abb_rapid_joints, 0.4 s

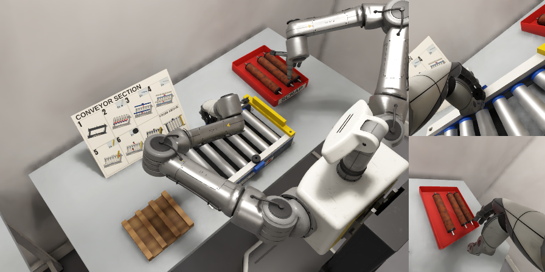R joints 118 76 -114 112 -101 85 -67, 559 -344 221, 0 0 -100, 52 -85 0, 59, tips 12 13 134, 25 88 136, 7 88 136, -12 89 131. L joints 87 42 -91 119 48 -79 106, 622 19 112, 0 0 -100, -100 -2 0, 27, tips 15 -29 133, 24 -72 135, 6 -73 135, -11 -69 131. Torso joints 694. Base. Camera -102 595 1303, 47 -34 -82, -62 -79 -3
T_ROB_R: MoveAbsJ [117.9,75.7,-114.4,111.8,-101.0,84.6,-66.6], vmax, fine, tool0;
T_ROB_R: g_MoveTo 58.5;
T_ROB_R: Set_thumb [12.5,13.3,134.1];
T_ROB_R: Set_index [24.9,88.0,135.8];
T_ROB_R: Set_middle [6.9,88.0,135.6];
T_ROB_R: Set_ring [-11.6,88.8,131.5];
T_ROB_L: MoveAbsJ [87.5,42.0,-91.3,119.1,47.8,-79.1,105.5], vmax, fine, tool0;
T_ROB_L: g_MoveTo 27.5;
T_ROB_L: Set_thumb [15.0,-28.8,133.5];
T_ROB_L: Set_index [24.4,-72.1,134.8];
T_ROB_L: Set_middle [6.4,-72.8,135.0];
T_ROB_L: Set_ring [-11.5,-69.4,131.1];
Set_torso [694.3];
Set_base [0.0,0.0,0.0];

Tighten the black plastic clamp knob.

T_ROB_R: MoveAbsJ [117.7,75.6,-114.5,111.8,-101.2,84.4,-66.5], vmax, fine, tool0;
T_ROB_R: g_MoveTo 58.7;
T_ROB_R: Set_thumb [12.2,12.8,134.6];
T_ROB_R: Set_index [24.9,88.2,135.8];
T_ROB_R: Set_middle [6.9,88.1,135.6];
T_ROB_R: Set_ring [-11.5,89.0,131.5];
T_ROB_L: MoveAbsJ [86.3,47.7,-92.3,119.1,46.2,-59.8,82.3], vmax, fine, tool0;
T_ROB_L: g_MoveTo 11.8;
T_ROB_L: Set_thumb [17.0,-53.6,125.7];
T_ROB_L: Set_index [23.4,-58.2,130.9];
T_ROB_L: Set_middle [6.3,-63.6,132.0];
T_ROB_L: Set_ring [-11.5,-67.6,131.1];
Set_torso [696.4];
Set_base [0.2,0.0,0.0];
